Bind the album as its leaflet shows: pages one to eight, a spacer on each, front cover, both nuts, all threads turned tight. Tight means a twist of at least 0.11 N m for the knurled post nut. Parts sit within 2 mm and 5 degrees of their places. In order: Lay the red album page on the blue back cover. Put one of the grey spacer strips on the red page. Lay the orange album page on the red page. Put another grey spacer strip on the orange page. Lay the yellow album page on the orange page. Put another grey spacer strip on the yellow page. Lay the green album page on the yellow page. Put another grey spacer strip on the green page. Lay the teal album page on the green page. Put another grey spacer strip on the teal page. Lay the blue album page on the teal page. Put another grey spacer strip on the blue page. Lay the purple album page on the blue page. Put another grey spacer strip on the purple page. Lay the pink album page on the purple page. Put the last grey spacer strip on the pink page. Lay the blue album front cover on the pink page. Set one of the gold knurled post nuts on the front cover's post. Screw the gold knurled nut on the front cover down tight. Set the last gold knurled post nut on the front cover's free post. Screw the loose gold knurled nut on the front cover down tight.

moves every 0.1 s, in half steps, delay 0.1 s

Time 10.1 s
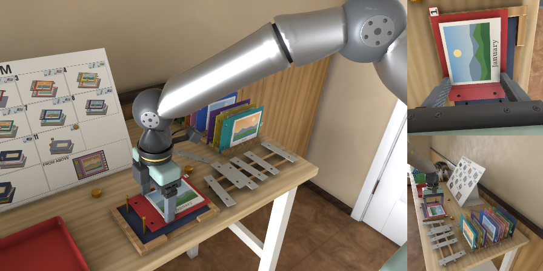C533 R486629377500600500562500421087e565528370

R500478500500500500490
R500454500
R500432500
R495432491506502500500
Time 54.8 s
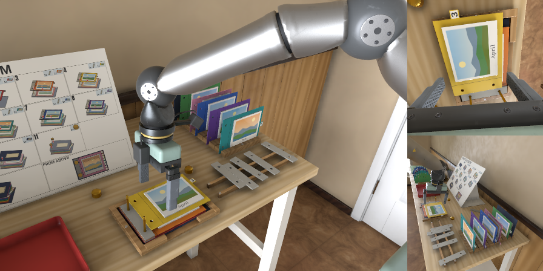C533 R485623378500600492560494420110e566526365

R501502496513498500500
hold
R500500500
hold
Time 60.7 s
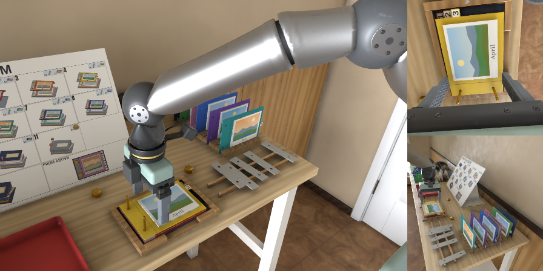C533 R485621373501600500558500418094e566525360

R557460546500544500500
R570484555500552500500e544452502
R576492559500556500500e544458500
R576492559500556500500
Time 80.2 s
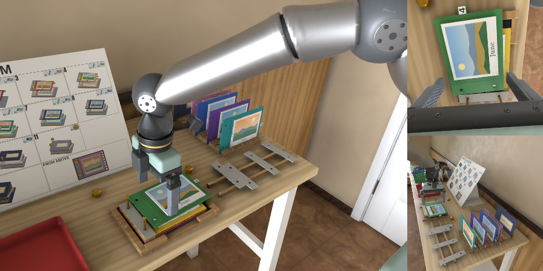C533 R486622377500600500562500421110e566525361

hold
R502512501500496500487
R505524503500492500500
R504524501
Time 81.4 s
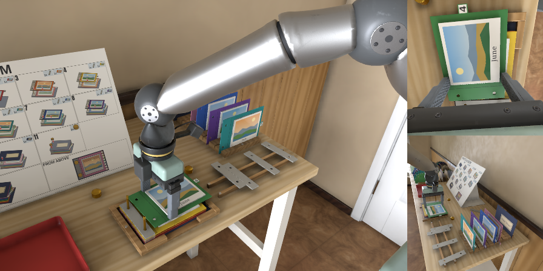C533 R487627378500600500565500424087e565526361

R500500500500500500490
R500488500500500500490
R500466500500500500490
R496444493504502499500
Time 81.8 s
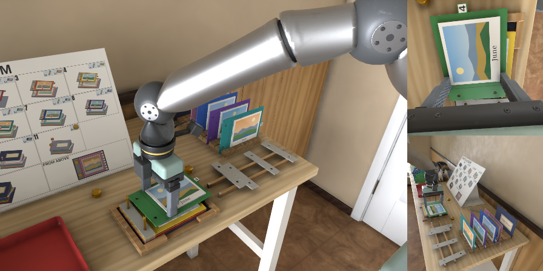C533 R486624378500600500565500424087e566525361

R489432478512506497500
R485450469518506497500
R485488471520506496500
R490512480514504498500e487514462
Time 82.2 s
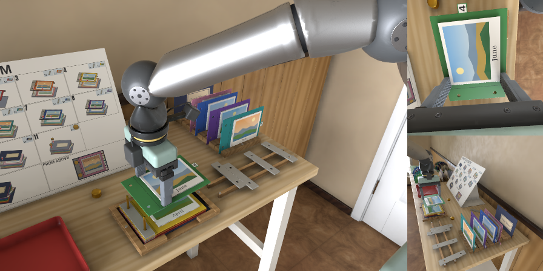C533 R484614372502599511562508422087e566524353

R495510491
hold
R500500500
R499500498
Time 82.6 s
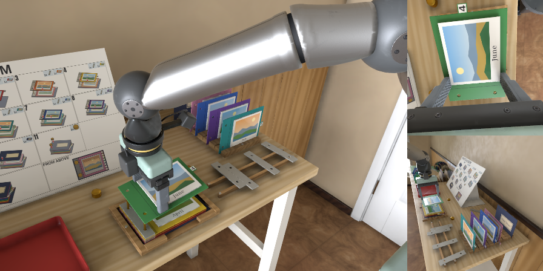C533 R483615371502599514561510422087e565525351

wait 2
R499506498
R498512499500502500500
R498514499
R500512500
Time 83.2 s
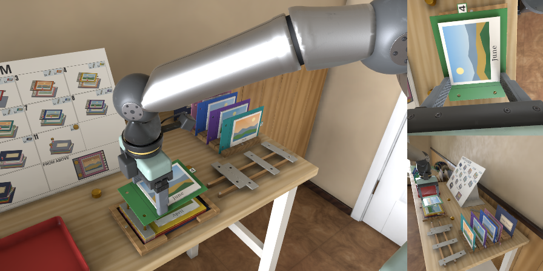C533 R483617371503599514561510421087e564526351

R502512499
R500514500
R500512500
R500510500
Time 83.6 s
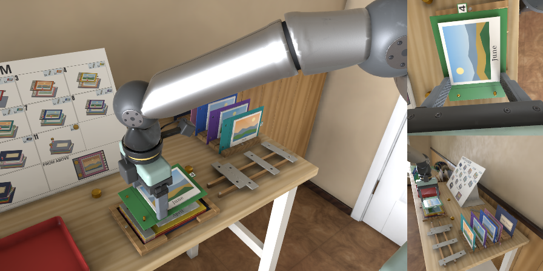C533 R483620371502599514561510421087e564526351

R500506500
hold
hold
R501510502492500500500
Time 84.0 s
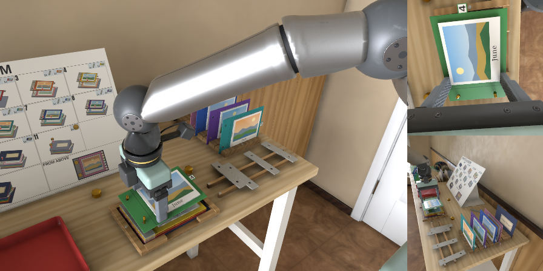C533 R483621371502599514561510421087e564527351

R501522502482500503500
R501528504480500504500
R500524500484500503500
R500516500492500500500
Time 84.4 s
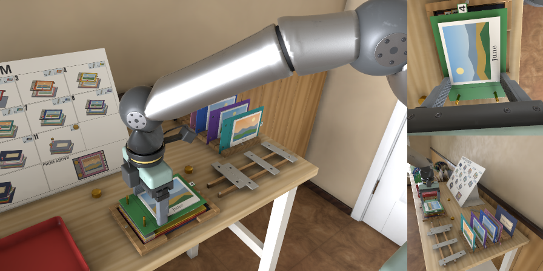C533 R483626371500600502561502421087e563528357

hold
hold
hold
R500500500500500500510
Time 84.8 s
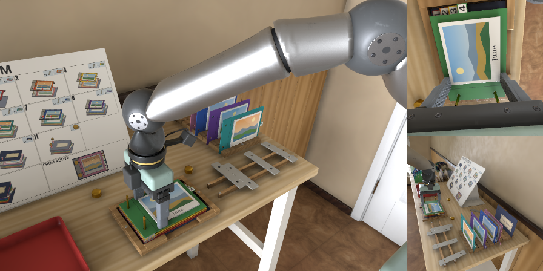C533 R483627371500600500561500421087e563528358

R500500500500500500507
hold
hold
R500496500
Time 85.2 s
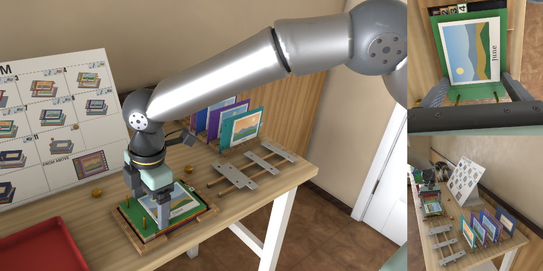C533 R483627371500600500561500421094e563528358

R501476502
R506456505500504500500
R530448523500520500500
R557454544500536500500
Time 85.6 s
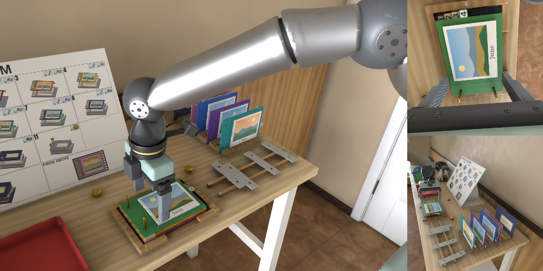C533 R486619373500600500555500417094e567523358

R574470560500548500500
R581488564500556500500
R584494565500558500500e545460504
R584494567500556500500e540464503
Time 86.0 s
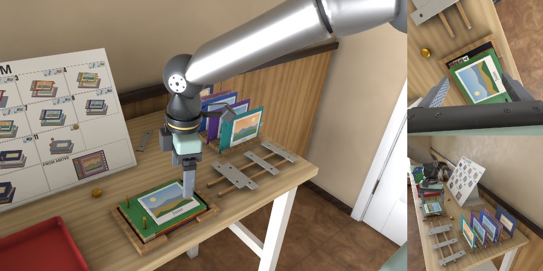C533 R503615387500600500518500402094e578512360

R584494565499556498500
R584494567499556498500
R584494567500556500500
R584494565500556500500
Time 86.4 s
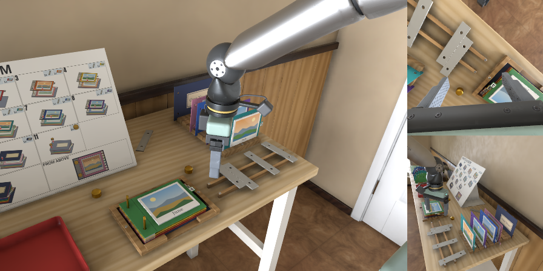C533 R522613402500600500474500403094e587505362

R582494566499556498500
R582496566499556498500
R584500565502556499500
R578508561502552499500
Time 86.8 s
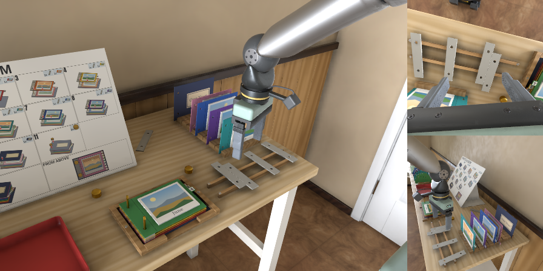C533 R543613418500600500432500427094e594501365

R552522541500536500500
R525532522500518500500
R509524508
R502508501
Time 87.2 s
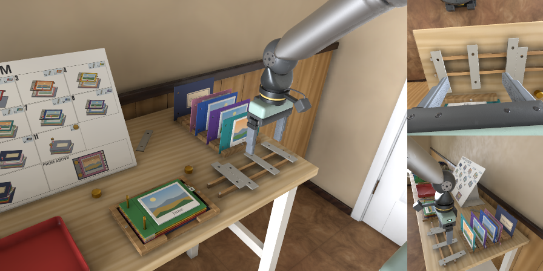C533 R548618422500600500423500437094e594502368

hold
hold
R500518500499500498460e485510500
R500536500500500500460e476516505
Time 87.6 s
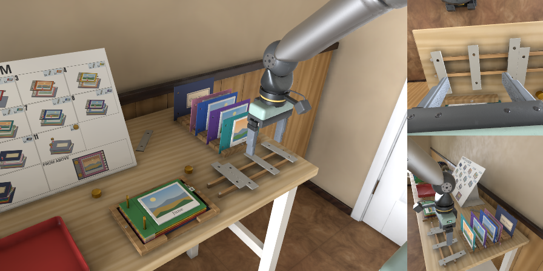C533 R549619422500600500423500436076e592503368

R500548500500500500460
R500548500500500500476
R498538501
R500522500
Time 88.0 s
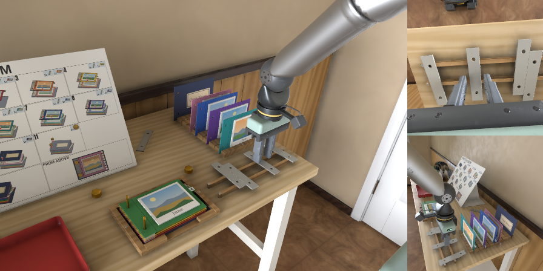C533 R548629422500600500423500437030e587507371

R500510500
hold
R500500500
hold
R500500500500500500496
hold
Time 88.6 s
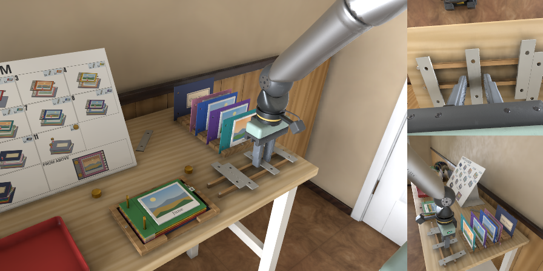C533 R549630422500600500423500436030e587508371

R500500500500500500496
hold
R500500500500500500496
hold
R500496500500500500496
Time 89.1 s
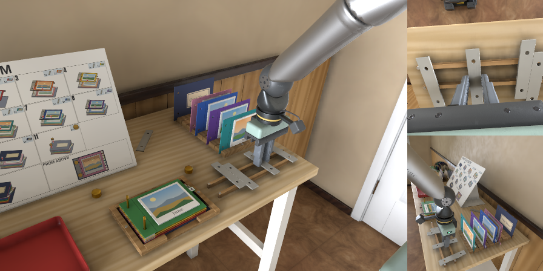C533 R549630422500600500423500436021e587508371

R500478500
R494458495500500500496
R475446480
R452446464502500499500
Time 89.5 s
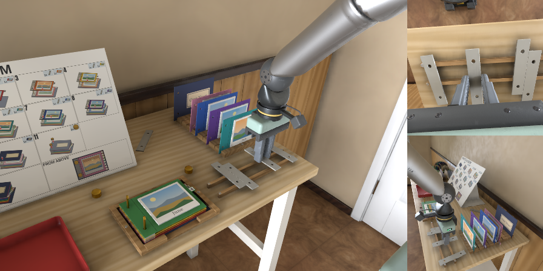C533 R547624421500600500423500437021e590504368

R435466448
R424486439502502499500
R419496436502502499500
R419496436502500501500
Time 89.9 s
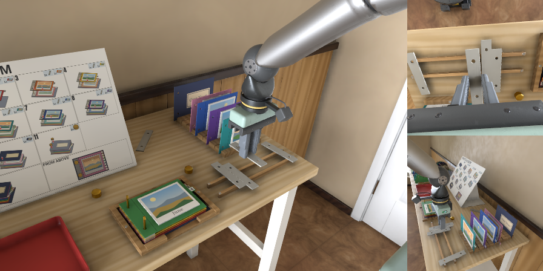C533 R532617410501600502422502437021e586506360

R421496436502500501500e465522460
R421496436504502499500e463526459
R419496436e465528464
R419496438502500501500
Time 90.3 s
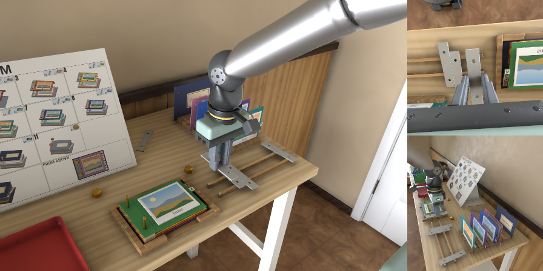C533 R514616395501600504422504438021e578511352

R419496436502500501500
R421496436
R421496436502500501500
R419496436502500501500
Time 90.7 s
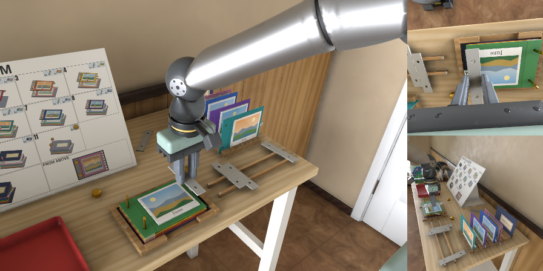C533 R496615381501600506422505438021e570519346

R419496438502502499500
R427498442502502499500
R446508457502500501500
R468516476
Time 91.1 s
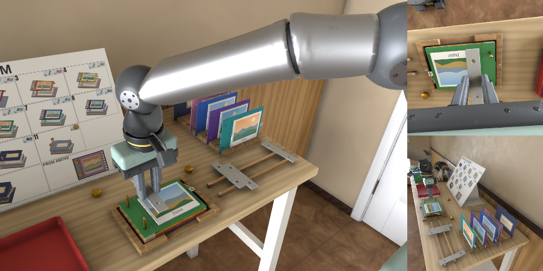C533 R478615367502600508421506439021e561530342

R486512489
hold
R500500500
hold
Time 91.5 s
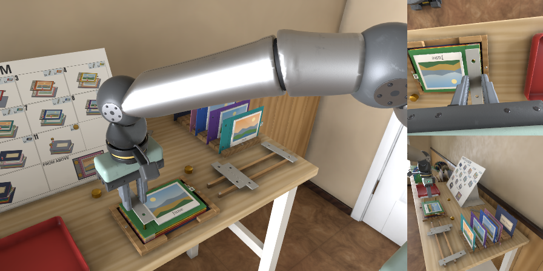C533 R477617366501600508421506439021e560532341

hold
R500506500
R500512500
R500516500
R500516500
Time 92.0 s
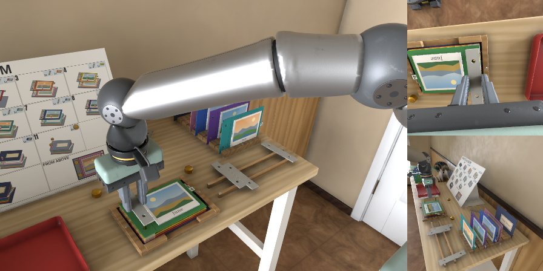C533 R476619366501600508421506439021e560533341

R500516500
R500512500
R500508500
hold
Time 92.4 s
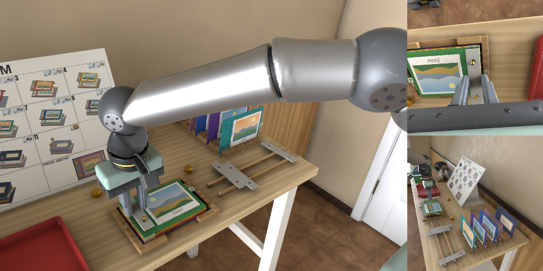C533 R476622366501600508421506439021e559534341

hold
hold
R501508502494500500500
R501516502490500501500
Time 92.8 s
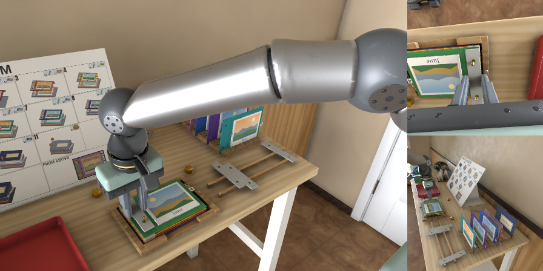C533 R477623366501600506421505439021e559534342

R501522502490500501500
R499520498490500501500
R500514500
hold
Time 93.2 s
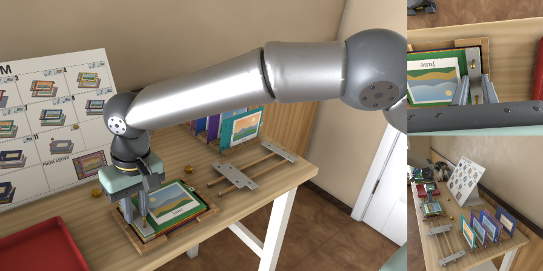C533 R477627366500600500421500438021e558535345

hold
hold
hold
R500500500500500500510
R500500500500500500507
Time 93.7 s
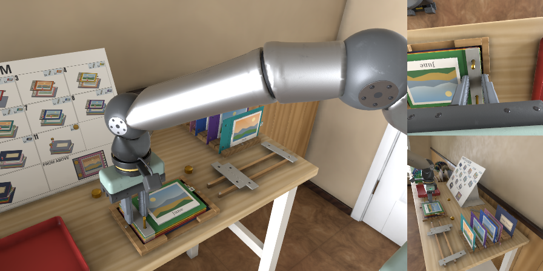C533 R477627366500600500421500438029e558535345

hold
hold
R500496500
R500478500
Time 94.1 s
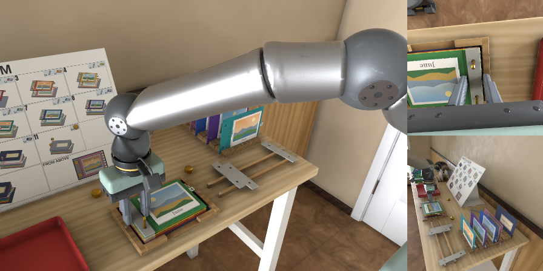C533 R477627366500600500421500438028e558535345

R501456504501498502500
R511436516501492504500e525462499
R524426533502484506500e537446506
R540434551501474512500e552430520
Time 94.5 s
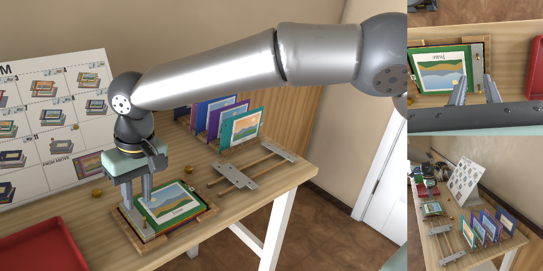C533 R479614370497600501425498433028e564527346

R551450568503464516500
R557464575503460516500
R558472577503460516500
R558478577505460517500
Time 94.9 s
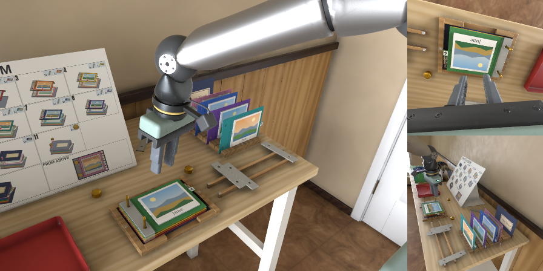C533 R491605386484599500448492415028e578512354

R560480576505460517500
R560482576503460518500
R560482578503458518500
R562482576503458518500
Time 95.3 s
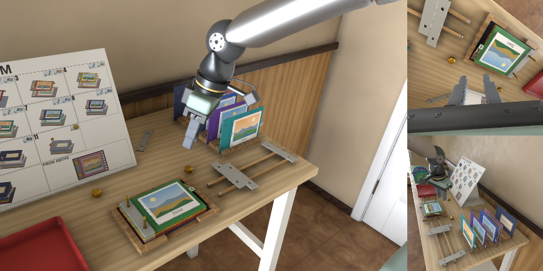C533 R505601403471596496479489403028e592503366

R562482576503458518500
R560482576505458517500e543488542
R559482574505458517500
R561484574503458518500
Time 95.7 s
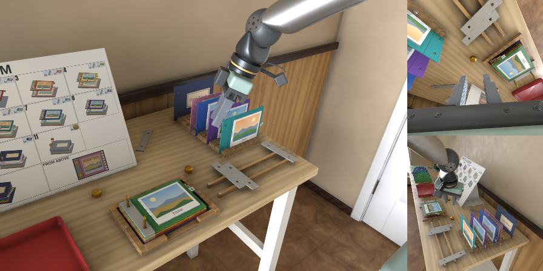C533 R519597419461591488512492401028e603500376

R562484578503458518500
R562488576503458518500
R563494573503458518500
R561506574503458518500
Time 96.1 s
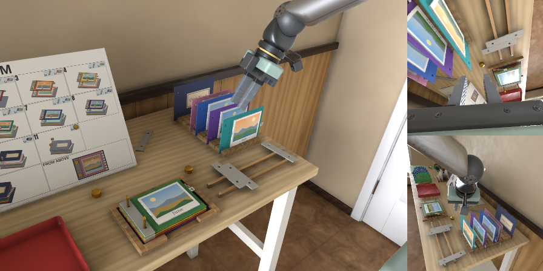C533 R533594436454586476543498410028e610501388

R557520567503462516500
R536530546503474512500
R514534521502484508500
R502522506
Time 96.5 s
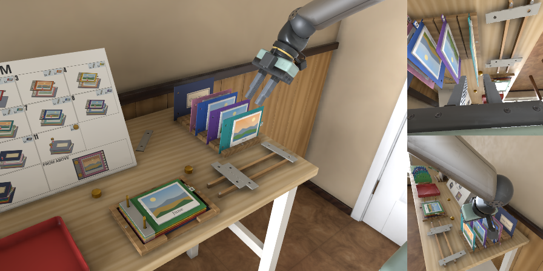C533 R541600446452582468561505421028e612507399

hold
hold
hold
R494514493499500498485
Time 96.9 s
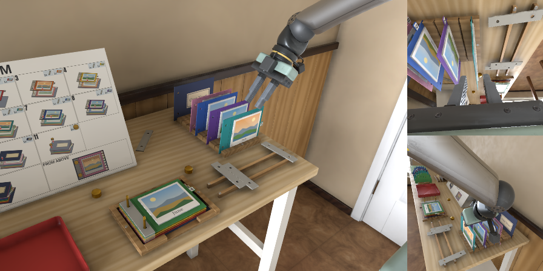C533 R541600447452582468562505421028e612507399

R486526487
R479534485
R480534487
R482532489e482510503
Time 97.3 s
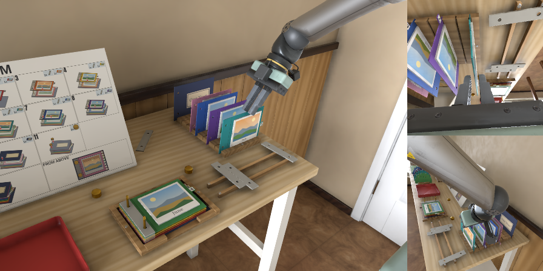C533 R537607444453582467562504421013e609510401

R486526487
R492514494
R498504499
hold
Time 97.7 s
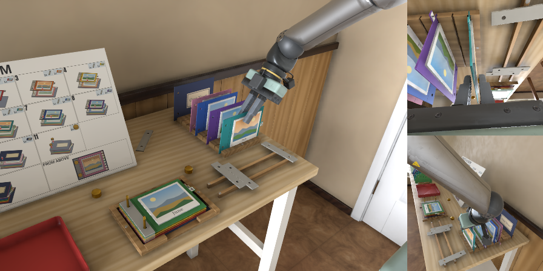C533 R535611442453582467562504421013e607511401

hold
R500500500500500500487
hold
hold
hold
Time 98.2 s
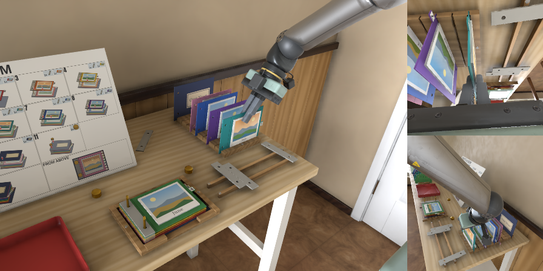C533 R536611442453582467562504422004e607511401

R498498501
R492482494
R480464483
R456464463
R434474446
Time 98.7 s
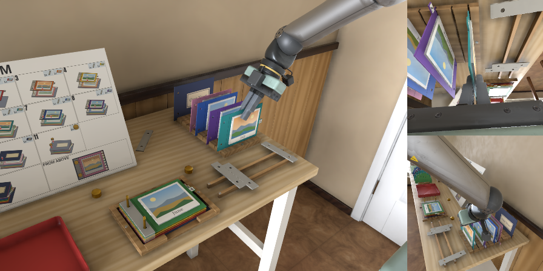C533 R532606439453582467562504421004e606509398

R421478438
R421478436
R421478436501500502500
R421480436500500500500
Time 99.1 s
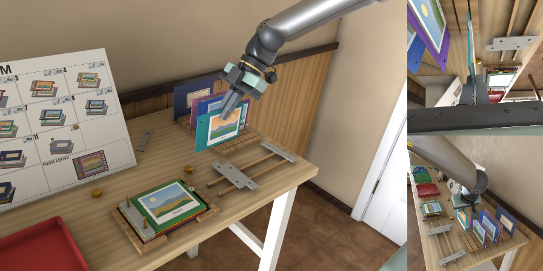C533 R515601426453582467562504421004e600508392

R427486430492500494500e457510475
R434494425482500487500
R451502425470500477500
R468512426462500469500
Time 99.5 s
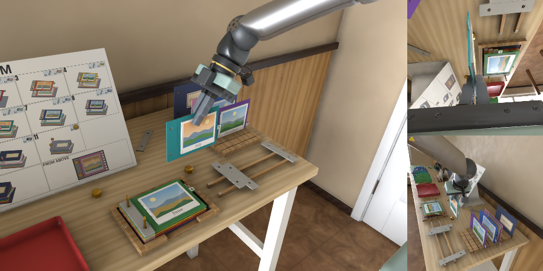C533 R499598410459582459562492422004e590512388

R474516426457500467500
R477514428455500467500
R477512430457500467500
R478514431459500468500
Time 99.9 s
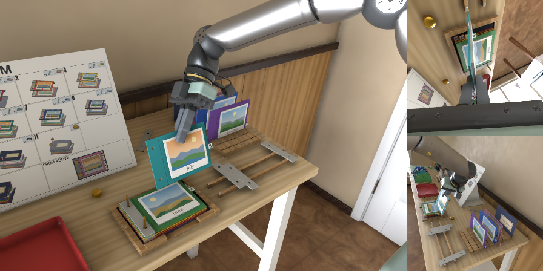C533 R494601394479572434554452431004e577526392

R482526445467500474500
R488536466476500482500
R492536481487500491500
R498530494
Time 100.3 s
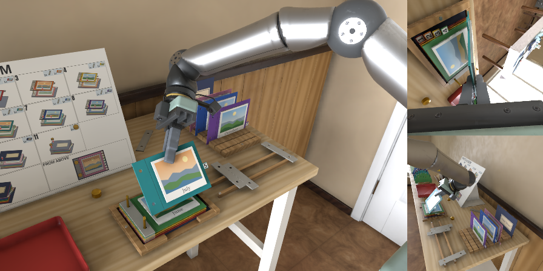C533 R490608383491558419544430444004e570538395

R502516499
hold
hold
hold
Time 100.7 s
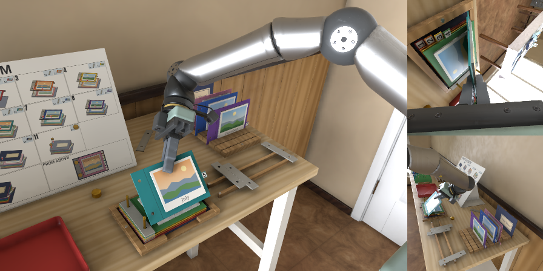C533 R490611383491558419544429444004e570538395

R500500500500500500540
R500500500500500500540
R500500500500500500540
R500500500500500500540
R500500500500500500540
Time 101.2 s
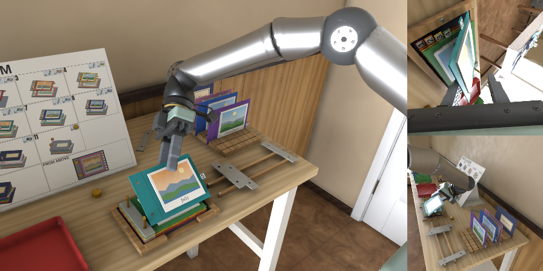C533 R490611383491558419544429444073e570538395

R500500500500500500537
hold
hold
R498506501
